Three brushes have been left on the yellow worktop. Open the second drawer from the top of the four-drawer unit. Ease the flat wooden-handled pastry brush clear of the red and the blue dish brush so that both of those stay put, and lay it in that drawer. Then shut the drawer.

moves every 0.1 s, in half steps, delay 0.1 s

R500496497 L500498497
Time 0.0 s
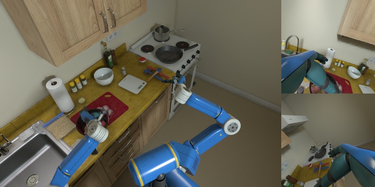C548 R536698460440537571579515559096t515488623i521606624m504606625e610724391 L426705407516553583598504478096t515512623i521394624m504394625e394721307

B500498500
B499492501
B498483502
R506500500 L506496500 B497474503
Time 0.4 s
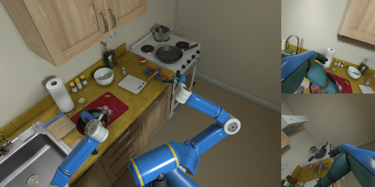C548 R537698460440537571579514559096t515488623i521606624m504606625e611724392 L426705407516553584598504479096t515512623i521394624m504394625e395720307

B496466504
B495459506
B494452507
B494446507
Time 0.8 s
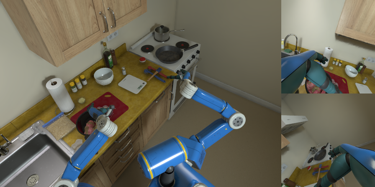C548 R547698470439537570578514560096t515488623i521606624m504606625e620724401 L437705415515553584598504480096t515512623i521394624m504394625e406720314

B493440507
B493435508
B492431509
B492428510
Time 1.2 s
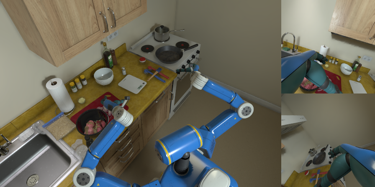C548 R563698485438537569577514562096t515488623i521606624m504606625e638724417 L455705428513553584598504482096t515512623i521394624m504394625e425720326

B491426510
B491426509
B491425509
B492426509
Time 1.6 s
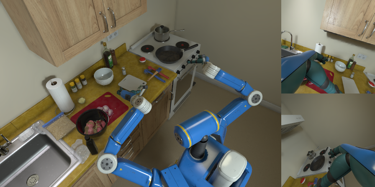C548 R583698505436537567575515564096t515488623i521606624m504606625e658724439 L477705446511553584599504485096t515512623i521394624m504394625e449720341

B492429509
B492432509
B493436509
B493441508
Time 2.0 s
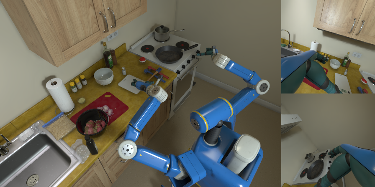C548 R602698525434537565574515566096t515488623i521606624m504606625e679724460 L497705463509553584599504487096t515512623i521394624m504394625e471720357

B494447507
B495453506
B496460505
B496468504
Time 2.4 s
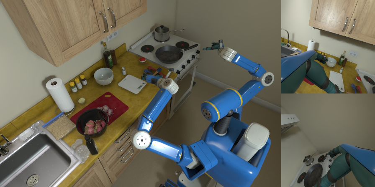C548 R615698539433537564572515567096t515488623i521606624m504606625e693724478 L511705475507553585599504489096t515512623i521394624m504394625e488721369

B497477503
B498485502
hold
hold
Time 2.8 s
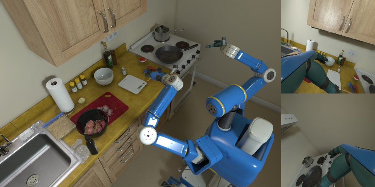C548 R620699546432537563572515568096t515488623i521606624m504606625e700724486 L517705480506553585599504490096t515512623i521394624m504394625e496721375

hold
L497518491497500508500t500496501i500502501m500501500 B500499500
L500542494494498517500t500487504i500508503m500505501
L500574494490498527500t500496501i500504501m500505500
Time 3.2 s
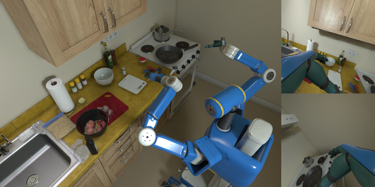C548 R619698544432537564572514568096t515488623i521606624m504606625e700724486 L515707478505554584599507490096t515510624i521395625m504394625e496721375

L497592491488498534500t500495500i500504500m500505500
L489606483487498538500i500500499m500504499e486528480
L483612477487498541500t500498500i500504499m500504500e486530480
L482616473485498539500t500496500i500503498m500505500e485534479
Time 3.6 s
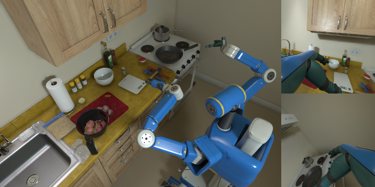C548 R620698546432537564572515568096t515488623i521606624m504606625e701724486 L514725477491560580596528490085t515503625i521405627m504401625e494726373

L482618473485498539500t500496500i500503498m500511500e486538486
L481618471487496538500i500505499m500505500e486542488
L478618471487496535500t500492500i500504500m500505500e486546491
L477616467488498534500t500496500i500505500m500505500e488548487
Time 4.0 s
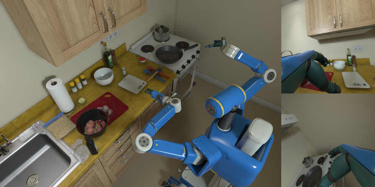C548 R620698545432537564572515568096t515488623i521606624m504606625e701724486 L509748472473562574585551488074t515499625i521410626m504409625e491733369

L475616466487498532500t500491500i500504500m500510500e486550486
L472614463488498531500t500497500i500504500m500505500e488554484
L471612461490498530500t500492500i500510500m500505500e489560483
L468614458491498528500t500492500i500505500m500505500e490562479
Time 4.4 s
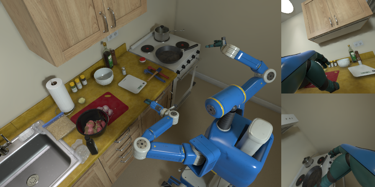C548 R620698545432537564572515568096t515488623i521606624m504606625e701724486 L504770466459561568573566485061t515491625i521415626m504416625e489742367

L467612457491498525500t500492500i500505500e495558480
L465610456492498524500t500497500i500504500m500505500e495558474
L464608454491498522500t500497500m500504500e498556474
L463608453493498521500t500495499i500504499e501556472
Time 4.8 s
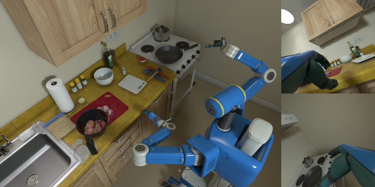C548 R619698545432537564572515568096t515488623i521606624m504606625e701724486 L497792458449556565561577481047t515484625i521422626m504422625e487753363

L460608450493498521500t501483497i500510498m500506499e501550472
L459606448494498520500t500496500i500504500m500502500e503548477
L459604448494498517500t499503501i500498501m500499500e505548479
L459602448494500517500m500498500e507550479
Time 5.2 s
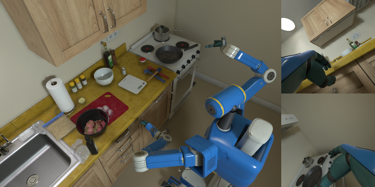C548 R619698545432537564572515568096t515488623i521606624m504606625e701724486 L489813448440552561550584478032t516474624i521429625m504427625e487764358

L456602445494500514500t500505500e509548480
L456600443494500514500e509544483
L454600441496498513500e510548487
L453600440496498513500t500501500
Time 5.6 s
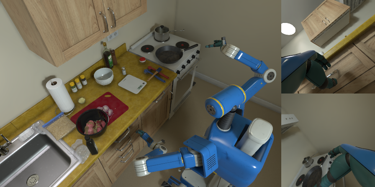C548 R619698545432537564572515568096t515488623i521606624m504606625e701724486 L480832438435548559542587475041t515481624i521425626m504425625e489772354

L453596443496498510500e519560473
L454590444497500508500
L460580450498500507500
L470558460
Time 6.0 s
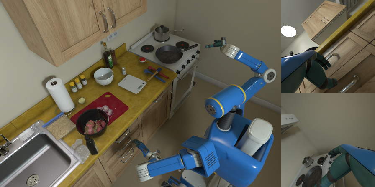C548 R619698545432537564572515568096t515488623i521606624m504606625e701724486 L471851428432545558536589473042t515482624i521425626m504425625e492784350

L478540471497498503500
L489520486
L496506493
hold
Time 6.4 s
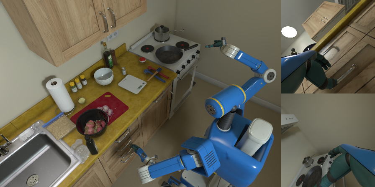C548 R619698545432537564572515568096t515488623i521606624m504606625e701724486 L467858423431544557534590472042t515482624i521425626m504425625e494789349

hold
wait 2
L501494499
hold
hold
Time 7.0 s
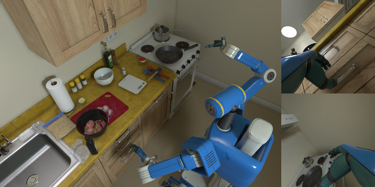C548 R619698545432537564572515568096t515488623i521606624m504606625e701724486 L467858423431544557534590472042t515482624i521425626m504425625e494789349

hold
L483508514t500495500i500506500m500504501
L466520528501500501500
L448532541t500495500m500505500e506528544
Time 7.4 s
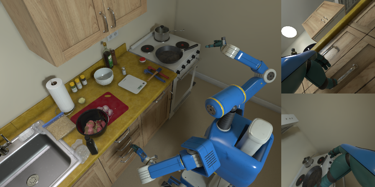C548 R619698545432537564572515568096t515488623i521606624m504606625e701724486 L466858423431544557534590472041t515481624i521426626m504425625e494789349

L444536546t500496499i500503499m500502499e508530551
L447530543t501488498i500508498m500504499
L456524535t500497499i500504499m500502499
L466518525t501488497i500509498m500505499
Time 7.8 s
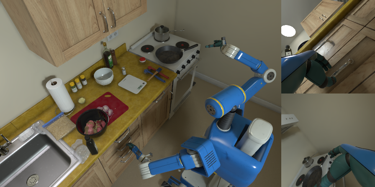C548 R619698545432537564572515568096t515488623i521606624m504606625e701724486 L456865432430543557534590473028t515474624i521433625m504430625e496795358

L474514519t499500501i500501501m500504500
L484508512i500501501m500503501
Lt499503502i500500502m500503501
Lt500500501i500500501m500501500
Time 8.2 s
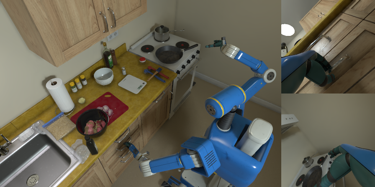C548 R619698545432537564572515568096t515488623i521606624m504606625e701724486 L451868436430543557534590473018t515469623i521438625m504435625e497799362

Lt501488497i500508498m500504499
Lt500496500i500506500m500504500
Lt500497500
Lt499501502i500503501m500504501
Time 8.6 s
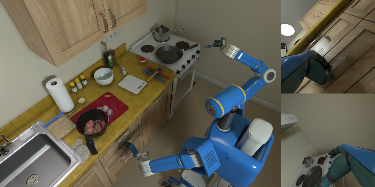C548 R619698545432537564572515568096t515488623i521606624m504606625e701724486 L450868436430543557534590473008t516463623i521443625m504438625e497799362

Lt500498501i500506500m500505500
Lt500496500m500505500
Lt500494500m500505500
Lt500495500i500502499m500505500
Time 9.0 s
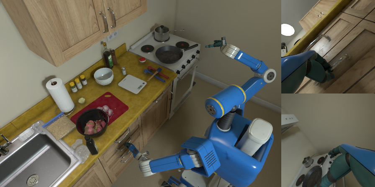C548 R619698545432537564572515568096t515488623i521606624m504606625e701724486 L450868436430543557534590473003t515463625i521446626m504444625e497799362

R500496497 L503500497t500495500m500505500
R492496497496494504500t500509503i500494502m500497501 L514500489t501488495i499511496m500503498
R482494495491490511500t500504501i500496501m500495500 L529498475t503476488i498520491m500506495
R469490494484484518500t500504501i500495501 L549498458t505467480i497529485m500510493e498492474
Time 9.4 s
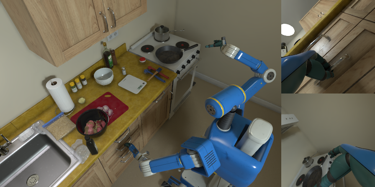C548 R619698545432537563571516569096t515489623i521605625m504606625e700724486 L451868436430544557534590473000t515459625i521446626m504449625e498799362

R462488492480480522500t500504500i500498500m500496500 L568496443t504469483e498490466
R461486491477476525500i500501499m500496500 L586496431i496529485e499492456
R458488491478476526500t500504500i500497499m500495500 L593496424m502507496
R453488492477476528500t500504500i500497498 L596498421t504469483e514508434
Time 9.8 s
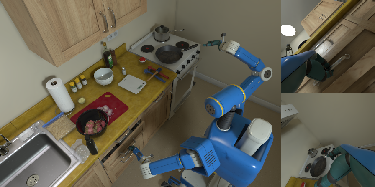C548 R611697544420534549559533574086t515496625i521595627m504600626e697725491 L461868428431544557534590473000t515457623i521448626m502451623e497797356

R452488493475478526500t500504500m500491500 L595498420e521512427
R453488492475478526500t500504500i500495499m500495500 L595498420e528516420
R455488491475478526500t500509500i500496500m500491500 L596498418e538520413
R458488491474478528500t500504500i500495500m500495500 L595498420e547522410
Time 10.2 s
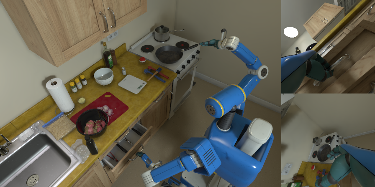C548 R601695542408525531540554574076t515501625i521591625m504592625e693726497 L479869413431544557534590473000t515456623i522448626m503451623e500799343

R458486491474480528500t500508500i500496500m500490500 L596498418e550520413
R458486491473480526500t500503500i500496500m500495500 L596498418e557518415
R458486491473482526500t500508500i500490500m500495500 L596498418e562516415
R461484488471482528500t500508500i500496500m500495500 L591498424e559512426
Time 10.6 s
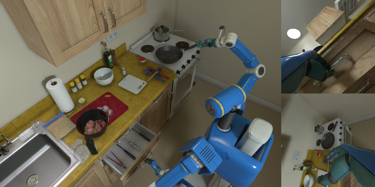C548 R592692541402513515519572567061t515508625i521586626m504583626e690727500 L496868399431544557535590473000t515456623i522448626m503451623e509803327

R462486487470484526500t500508500i500495500m500495500 L582498429e558510436
R465484489468486525500t500503500i500495500m500495500 L563498445t504470483i496529485m502506497e549506447
R463486491468486525500t500503500m500495500 L545498460e542502457
R465486492468486525500t500503499i500497499m500498499 L523498478e526502475
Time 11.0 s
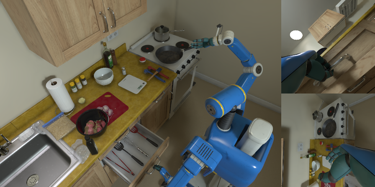C548 R584689539400497503499585552047t515516625i521578626m504578626e687727504 L511868387431544557535590473000t515457623i522448626m503452623e520805314

R465486492467488526500t501516497i500491498m500494498 L510500487
R468484492467488526500t500505499i500496499m500498499 Li497528485m500504498
R469484491466490525500t501512498i500491499m500495499
R470484492467490523500t499493501i500504501m500502501
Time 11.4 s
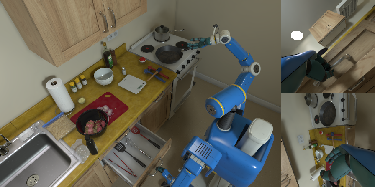C548 R578687538402480498481593532030t516526623i521570624m504573624e685728506 L514868384430543557534590473000t516457623i521448626m504452623e524805311

R470484492466490522500
R472484494466490522500
R473486495464492521500
R472486497464494521500 Li497529484
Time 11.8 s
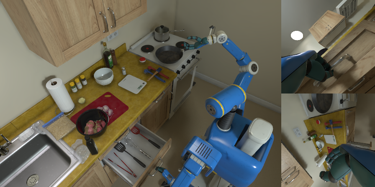C548 R572683537406465497465593508038t515521624i521573625m504574625e683729508 L514868384430543557534590473000t515457623i521448626m504452623e524805311

R473486498463494522500
R475486500463494522500
R476488501464494521500
R476490501463494519500
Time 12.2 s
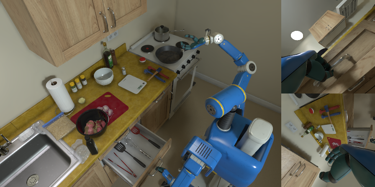C548 R567681538412453504453587485040t515519624i521574625m504574625e680730510 L514868384430543557534590473000t515457623i521449626m504452623e524805311

R476490504461496518500
R476490504461496518500
R477492505461496518500
R477494508461496518500
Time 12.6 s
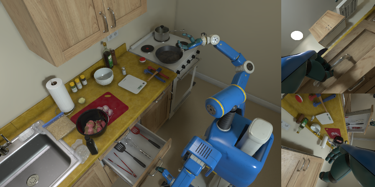C548 R562679539418445514444574462040t515519624i521574625m504574625e678731512 L514868384430543557534590473000t515457623i521449626m504452623e524805311

R477496508460498516500 Lm501503498
R477498508462498515500
R479498510462498515500
R477500511462498515500 Lm500506496
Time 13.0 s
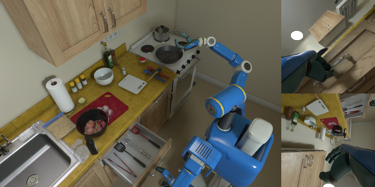C548 R558679542424441528437555444040t515519624i521574625m504575625e675733514 L514868384430543557534590473000t515457623i521449626m505452623e524805311

R476504512459500515500
R477506514460500513500
R480508514459500512500
R479508515459500512500
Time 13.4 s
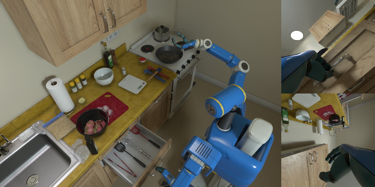C548 R553680546429444543434532432040t515519624i521574625m504575625e673735517 L514868384430543557534590473000t515457623i521449626m504452623e524805311

R477510517459502512500
R477512517459502512500
R478516518460502511500
R480518517459502509500
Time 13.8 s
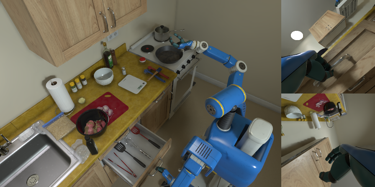C548 R549683551434452558432507427040t515519624i521574625m504575625e670737519 L514868384430543557534590473000t515457623i521449626m504452623e524805311

R478522518459502509500
R478522518459504509500
R477526517457504508500
R477526517457504508500
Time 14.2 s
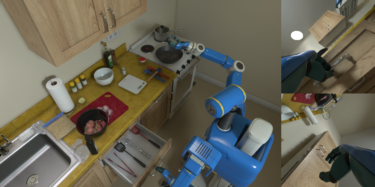C548 R545688555437466570431483430040t515519624i521574625m504575625e667738520 L514868384430543557534590473000t515457623i521449626m504452623e524805311

R477530517459504506500
R477534517459504506500
R477536517459504506500
R479538515457506505500
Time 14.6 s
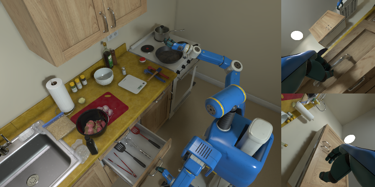C548 R541695560440484579430461439040t515519624i521574625m504575625e663738522 L514868384430543557534590473000t515457623i521449626m504452623e524805311

R477540517459506503500e476510509
R477542514459506503500
R477546514458506502500
R479548512458508502500
